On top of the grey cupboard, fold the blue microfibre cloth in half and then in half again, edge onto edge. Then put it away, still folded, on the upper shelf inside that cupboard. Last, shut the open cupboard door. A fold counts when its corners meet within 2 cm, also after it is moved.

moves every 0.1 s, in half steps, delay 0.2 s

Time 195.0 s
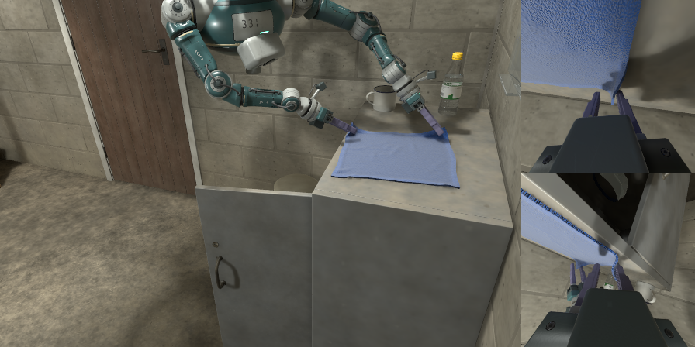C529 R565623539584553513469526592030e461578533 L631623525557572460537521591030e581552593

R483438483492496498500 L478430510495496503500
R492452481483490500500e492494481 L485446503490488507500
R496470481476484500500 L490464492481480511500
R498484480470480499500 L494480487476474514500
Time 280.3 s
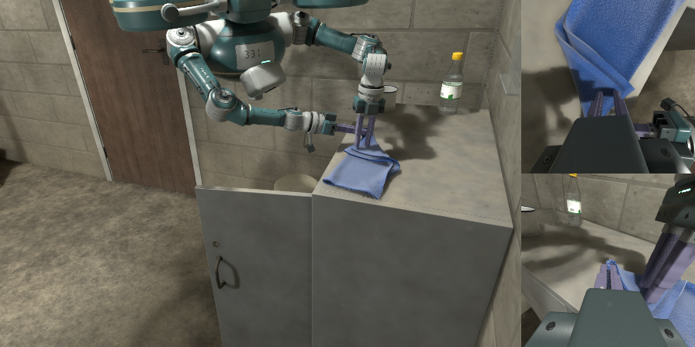C529 R573621528596526506509492401004e463587516 L566624510491600500401491494020e579566565

L512490499501500494500
L522482500500500490500
L520486501
hold
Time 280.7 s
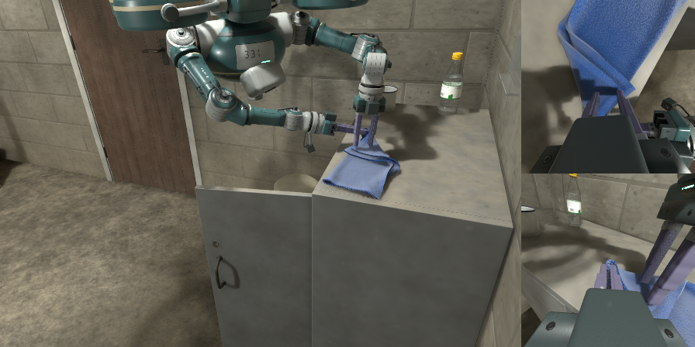C529 R573621528596526506509491401004e463587516 L567622510493600500400493494032e579565565

hold
hold
L499500498497504499500
L499498498493510500500
L499498496487518502500
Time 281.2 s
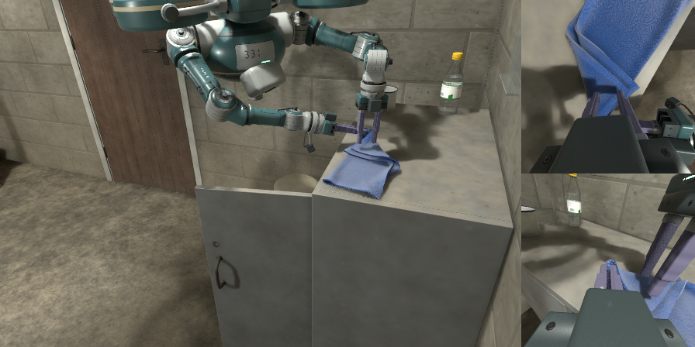C529 R573621528596526506509492401004e463587516 L569621510496600500400496494032e579564565

L498498494482526505500
L498498494478530508500
L497498495477530506497
L495498493477530506497
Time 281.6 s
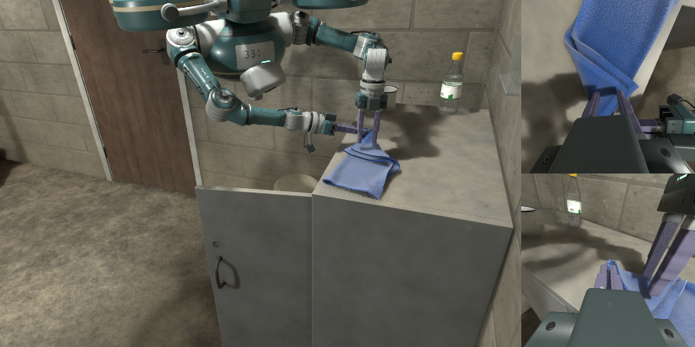C529 R573621528596526506509492401004e463587516 L569621509494600493400495505032e581564568

L495498493477530506500
L497498492477530506500
L497496495477530506500
L497496495477530506500
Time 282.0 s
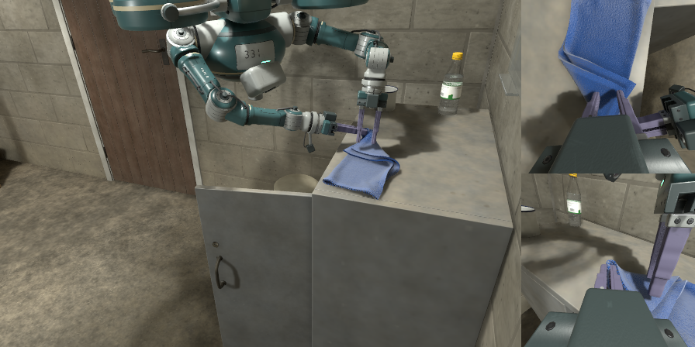C529 R573621528596526506509492401004e463587516 L568621508487597480404493526032e583564575

L497496495477530506500
L495496493477530506500
L494498495477530506500
L495500496480528506500
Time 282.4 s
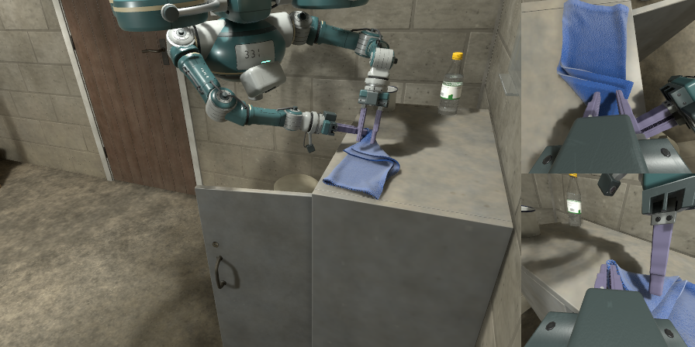C529 R573621528596526506509492401004e463587516 L568620507478593469411495546029e584564581

L496504498482524505500
L499514498488518504500
L500524500492510503500
L499524498
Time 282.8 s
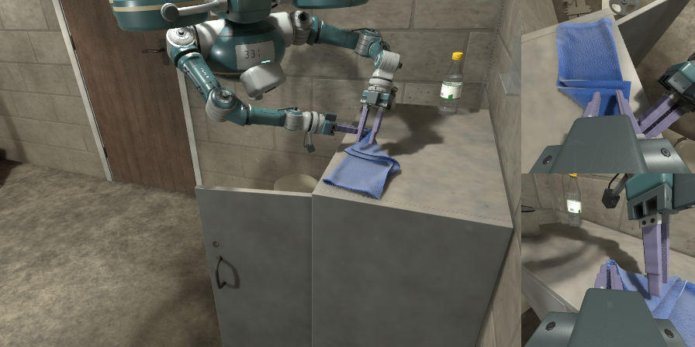C529 R573621528596526506509492401004e463587516 L567620506468587461422499562029e584565585

L500520500
hold
hold
L498500501500500500497
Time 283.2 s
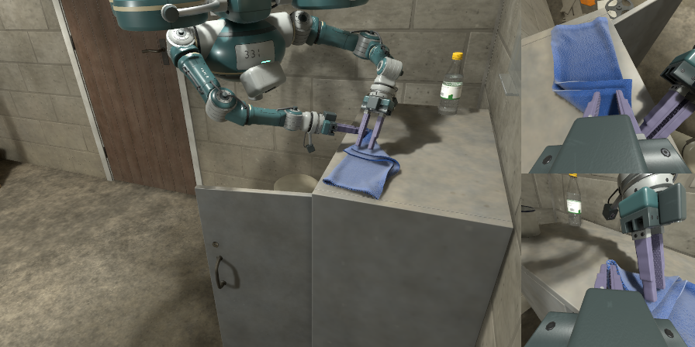C529 R573621528596526506509492401004e463587516 L567624506465585460425500566029e584567585

L498500501500500500508
L500500500
hold
hold
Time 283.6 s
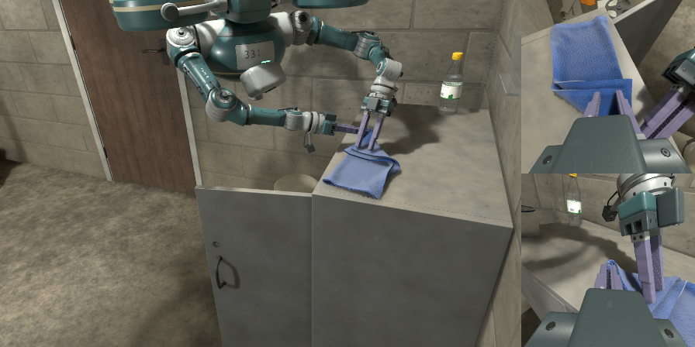C529 R573621528596526506509492401004e463587516 L566624506465585460425500566029e584567585

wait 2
L500502500
hold
L500504500
L500504500
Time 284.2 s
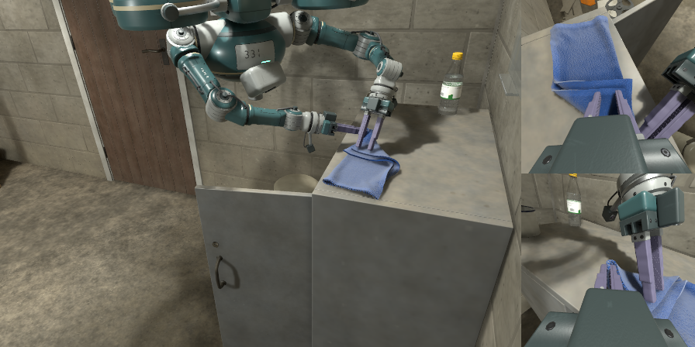C529 R573621528596526506509492401004e463587516 L567624506465585460425500566027e584567585

hold
L500502500
L500504500
hold
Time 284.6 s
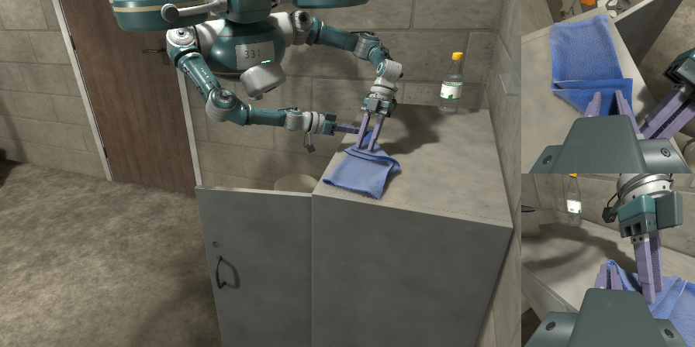C529 R573621528596526506509492401004e463587516 L567625506465585460425500566027e583567585

hold
L500502500
L500504500500500500490
L500504500500500500490
L500502500500500500490
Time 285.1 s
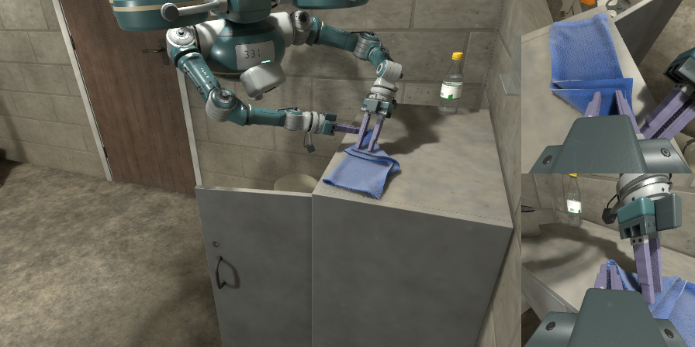C529 R573621528596526506509492401004e463587516 L567625506465585460425500566027e583567585

L500502500
L500504500500500500490
L500504500500500500491
L500502500499500498491
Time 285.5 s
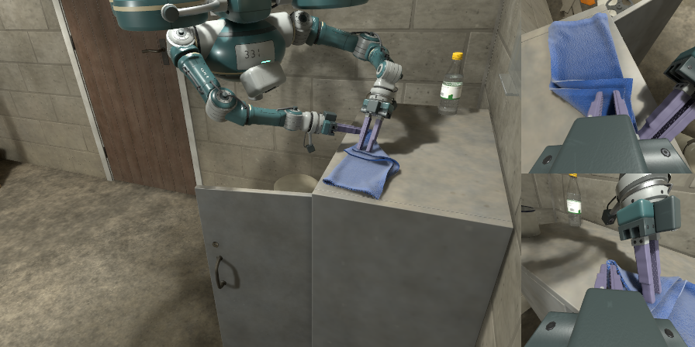C529 R573621528596526506509492401004e463587516 L567626506465585460425500566017e583567585

L500502500499500498492
L500504500
hold
L500504500
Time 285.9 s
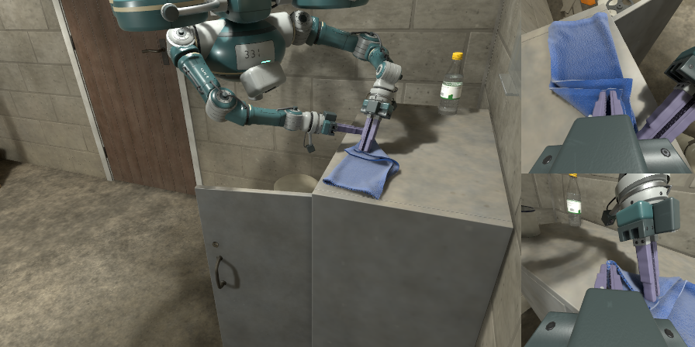C529 R573621528596526506509491401004e463587516 L567626506466585459425501566007e583567585

L500504500500500500495
hold
hold
hold
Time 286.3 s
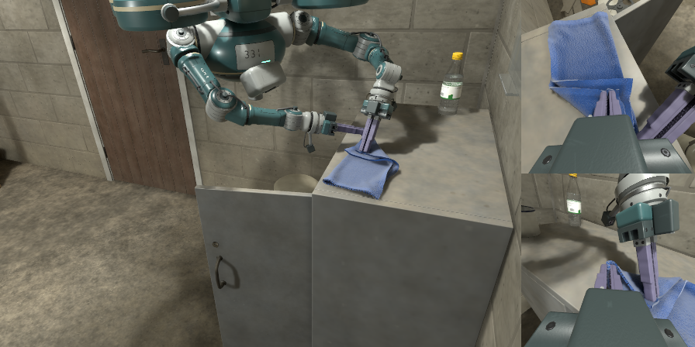C529 R573621528596526506509491401004e463587516 L567627506466585459425501566003e583568585

hold
L501496502503498501500
L502488503504494499500
L507474503506488501500
L509462503506484501500
L514458503507478500500
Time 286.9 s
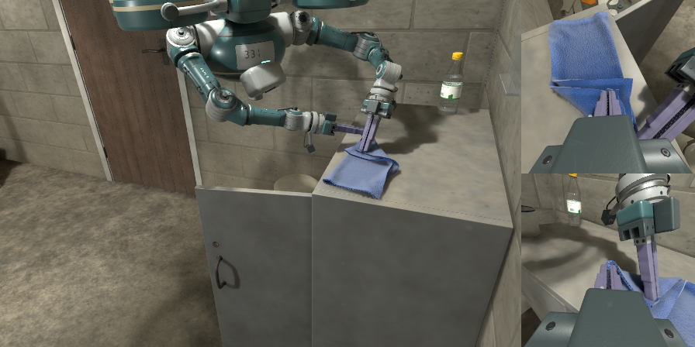C529 R573621528596526506509491401004e463587516 L567626506466585460423500564003e583567585

L514462503508474502500
L516470501508470504500
L518476502508466504500
L520478501508464504500
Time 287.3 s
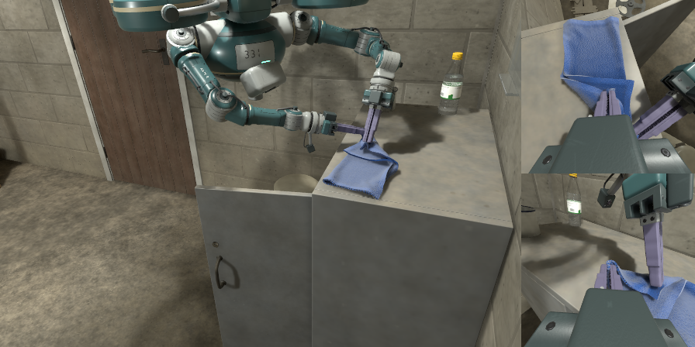C529 R573621528596526506509492401004e463587516 L569619506472587460415497553003e584564586

L520480501508464504500
L522480500509464506500
L521482502509462506500
L521484502508462504500
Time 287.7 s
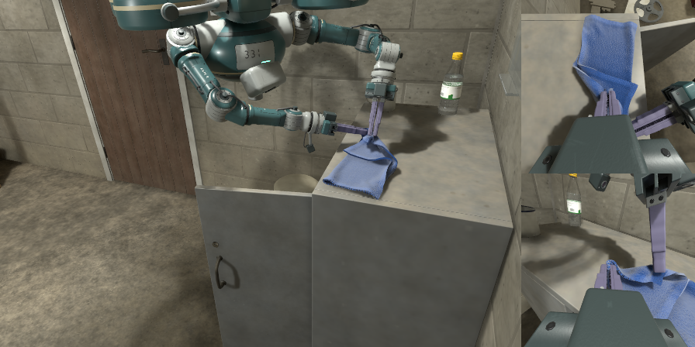C529 R573621528596526506509492401004e463587516 L573614507479588458406492532003e585562587

L521488502507462503500
L523496501507462503500
L523502501505462504500
L524504503505462504500
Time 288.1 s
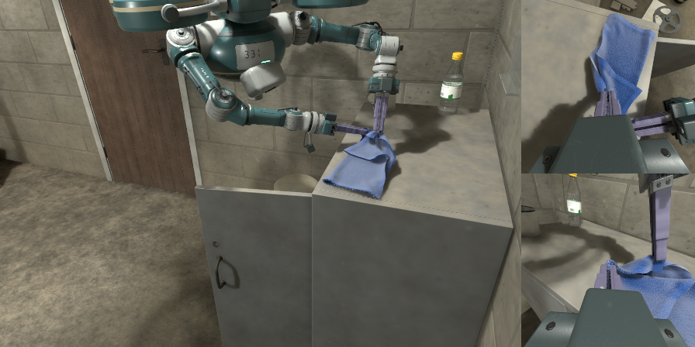C529 R573621528596526506509492401004e463587516 L577611507487590459401488507003e585560587

L524504503505462504500
L524504503505462504500
L524504503507464503500
L525506505507462503500
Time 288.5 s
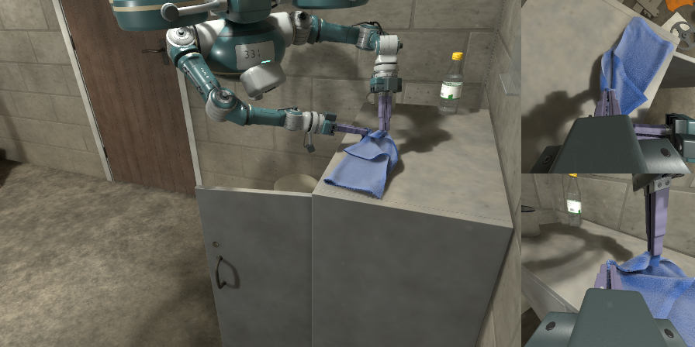C529 R573621528596526506509492401004e463587516 L582611508495591459403486481003e585560587

L525510505504462502500
L527516503502462503500
L528520502502462506500
L528524502502462506500
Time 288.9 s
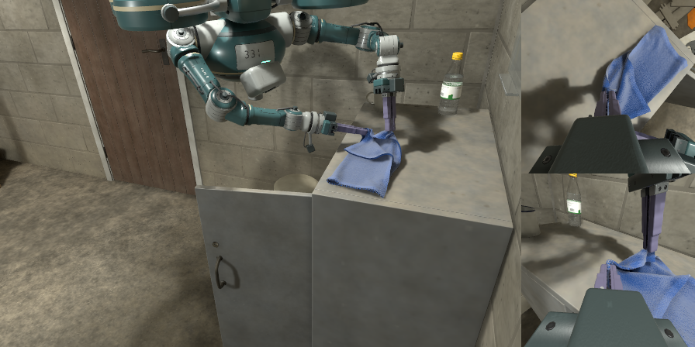C529 R573621528596526506509492401004e463587516 L586612508503593463411485457003e585561586

L528526502502462506500
L527526503502464506500
L527524503502464506500
L521520502501472504500
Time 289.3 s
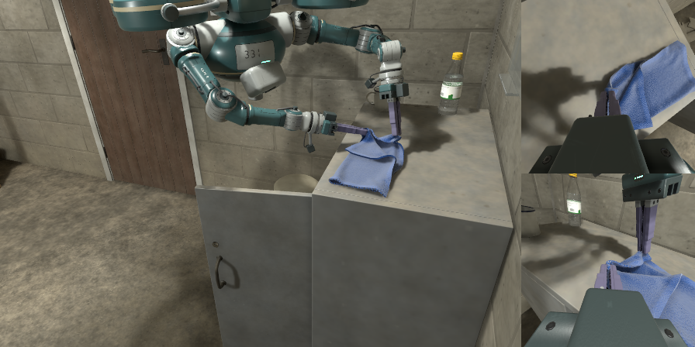C529 R573621528596526506509492401004e463587516 L592617509508593465425483436003e585562585

L514514503501480502500
L508506502501490502500
hold
hold
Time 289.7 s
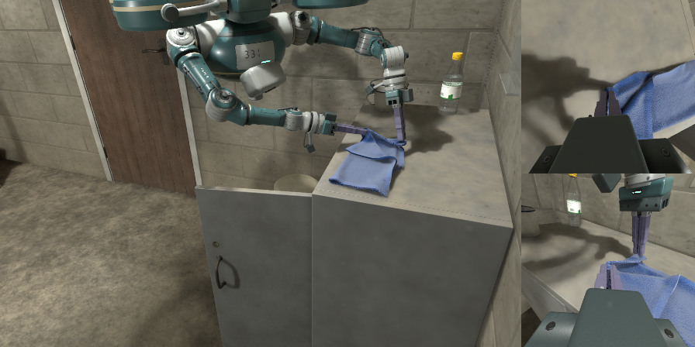C529 R573621528596526506509491401004e463587516 L596621509512594468439481423003e584564584

hold
L501504502501498497500
L505510504502494496500
L507518507507490495500e500496493
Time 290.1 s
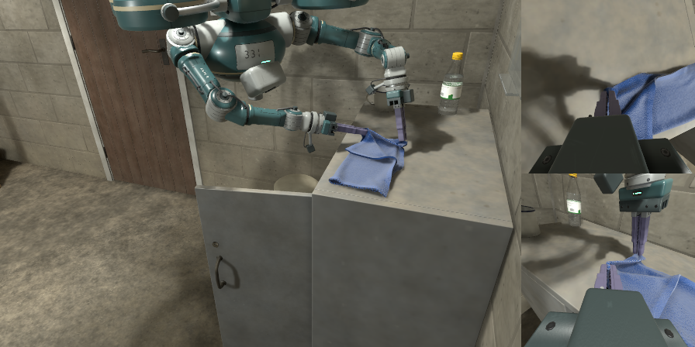C529 R573621528596526506509492401004e463587516 L596621509512594468441481422003e584564584

L510522508508488494500e499498491
L510518508508490494500e498504490
L507516507505494497512
L503508505503496498500
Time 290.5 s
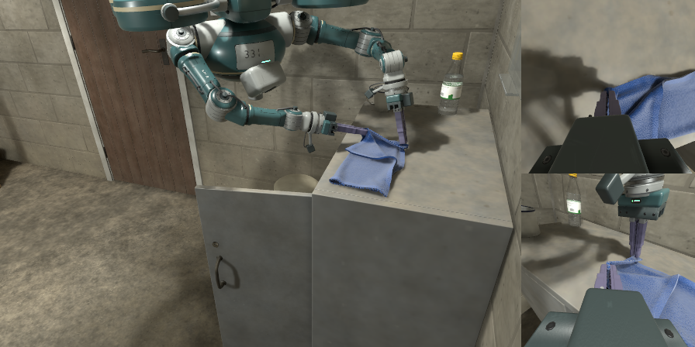C529 R573621528596526506509491401004e463587516 L598624511517595473445486418003e584564583

hold
hold
L500500500500500500535
L501496502
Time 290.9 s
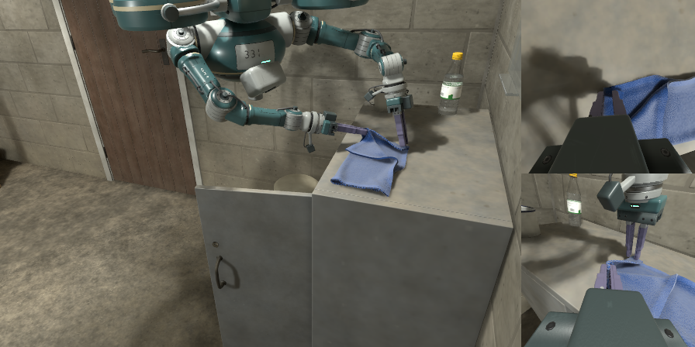C529 R573621528596526506509492401004e463587516 L598626511519595475447488416015e584565582

L502492503
L502492503
L502496503
L503500508
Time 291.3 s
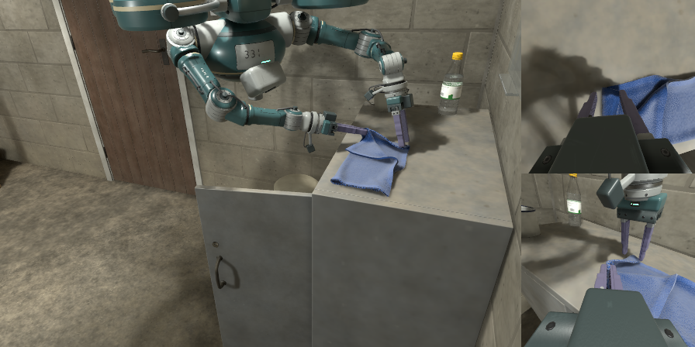C529 R573621528596526506509492401004e463587516 L599625512519595475447488416046e584565582

L506502513502500499500
L513504523504500499500
L519504528506500498500
L524502535506498498500
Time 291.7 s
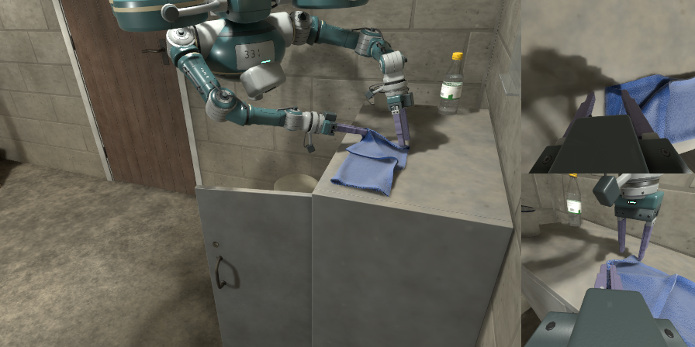C529 R573621528596526506509492401004e463587516 L599625513519595476447489416050e584564583

L520494532506500498497
L515474526506500498500
L509454516504500499495
L505450507
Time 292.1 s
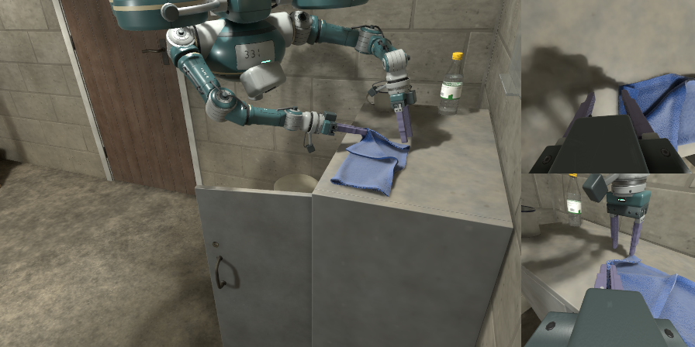C529 R573621528596526506509492401004e463587516 L603625520520596480447493415050e585563587

L501462502
L500480500
hold
hold
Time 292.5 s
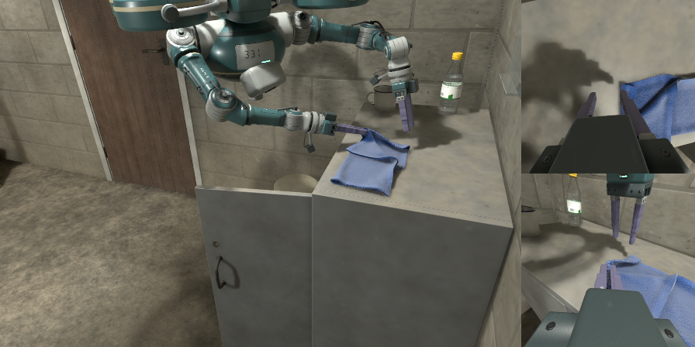C529 R573621528596526506509492401004e463587516 L604616521520596481447494415045e585560588

hold
R501500502493498500500 L487502470496502501474
R501502504481494501500 L473506443493504500460
R501502504474490501500 L460512425491508501460
R501502504470490502500 L457516428493508500460
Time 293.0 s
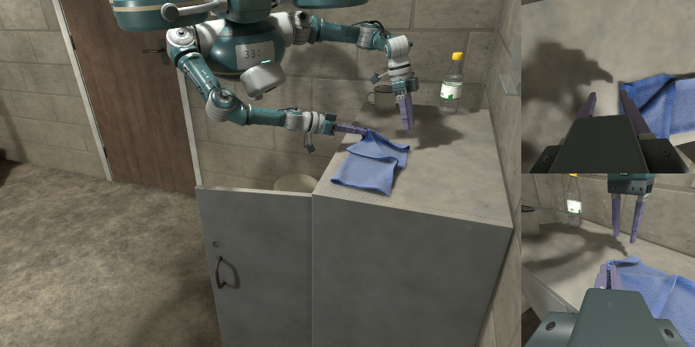C529 R573621529596526507509490401004e463587516 L604616520520596480447494415045e585560587

R501502504467490501500 L457522435497508499500
R501504504467488501500e513478491 L457528442499506498461
R501504504467486501500 L467534460
R502504503467488501500 L481536476
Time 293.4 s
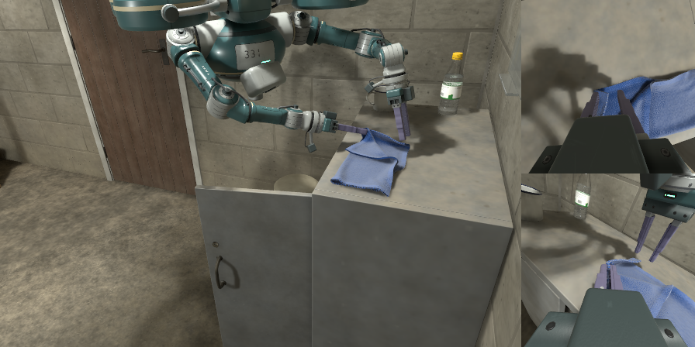C529 R573621529596528507515472405004e465584515 L596619506519595475443490418030e583565576

R501504504465488502500 L494538492500502500500
R501504504467488501500 L501536502
R501502504467488501500 L508524512
R501504504467488501500 L515510521
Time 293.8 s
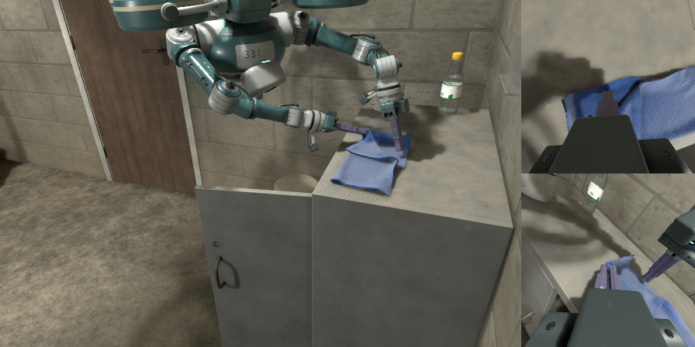C529 R573622530595531509523452416004e468580513 L592626500519595475442490419000e580568571

R501502504470490502500 L518500526
R502502503474490501500 L519498528
R501502502483494500500 L520498530
L522498528
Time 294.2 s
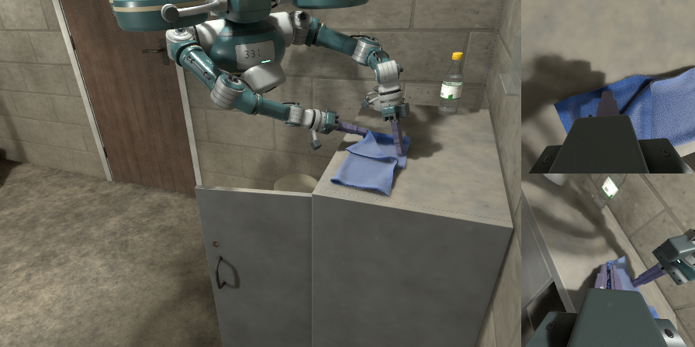C529 R573622531594533509530435430004e470576512 L594629503518595475441490420000e581569574

L521494527
L518492526
L519490528
L519488528
